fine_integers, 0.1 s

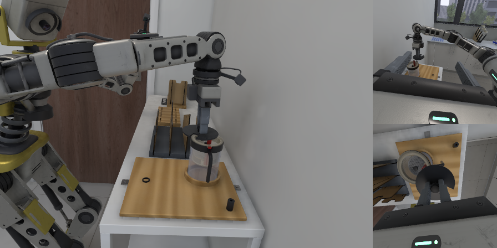R 575 -216 192, 5 1 -100, 12 -99 0, 20. L 384 112 379, 17 -98 -7, -98 -15 -16, 110. Base. Camera 475 -791 411, 9 93 -35, 99 -6 10
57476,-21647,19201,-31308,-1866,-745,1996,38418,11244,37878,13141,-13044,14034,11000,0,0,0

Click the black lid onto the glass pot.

57970,-20648,19418,-31074,-4373,-841,1119,38411,11242,37881,13138,-13044,14034,11000,-17,1,0
